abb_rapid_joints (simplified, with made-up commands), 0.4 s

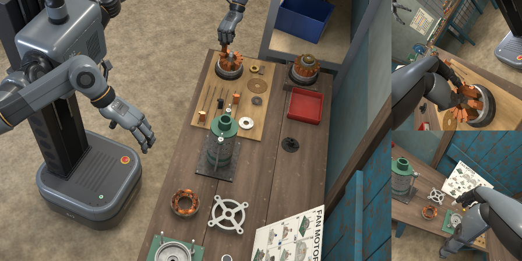R joints 40 102 -1 128 97 -86 48, 478 -288 1185, 0 0 -100, 100 0 0, 96, tips 17 -13 122, 29 106 123, 6 107 125, -18 107 121. L joints 81 96 -92 82 152 -81 -113, 501 438 939, 18 -13 -98, 18 98 -9, 2, tips 17 -31 123, 24 -55 125, 6 -45 64, -13 -42 57. Torso joints 590. Base. Camera 877 -877 2143, -20 56 -80, 91 41 5
T_ROB_R: MoveAbsJ [39.6,101.5,-0.7,127.7,96.8,-85.6,48.1], v10, fine, tool0;
T_ROB_R: g_MoveTo 96.0;
T_ROB_R: Set_thumb [16.8,-12.7,121.9];
T_ROB_R: Set_index [29.1,106.0,123.5];
T_ROB_R: Set_middle [5.6,107.0,124.6];
T_ROB_R: Set_ring [-18.0,106.8,121.1];
T_ROB_L: MoveAbsJ [81.4,96.1,-91.8,81.7,151.8,-80.7,-112.5], v10, fine, tool0;
T_ROB_L: g_MoveTo 2.1;
T_ROB_L: Set_thumb [16.7,-31.2,122.9];
T_ROB_L: Set_index [24.2,-55.0,125.0];
T_ROB_L: Set_middle [5.6,-44.6,63.9];
T_ROB_L: Set_ring [-13.5,-41.9,56.8];
Set_torso [589.9];
Set_base [0.0,0.0,0.0];

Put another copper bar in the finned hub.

T_ROB_R: MoveAbsJ [39.1,101.7,-0.2,127.7,96.9,-85.5,48.1], v10, fine, tool0;
T_ROB_L: MoveAbsJ [78.6,93.9,-92.0,80.6,152.1,-78.3,-114.6], v80, fine, tool0;
T_ROB_L: g_MoveTo 0.0;
T_ROB_L: Set_thumb [18.9,-39.4,120.8];
T_ROB_L: Set_index [23.2,-46.4,121.8];
T_ROB_L: Set_middle [5.6,-44.1,64.5];
T_ROB_L: Set_ring [-13.2,-41.1,57.3];
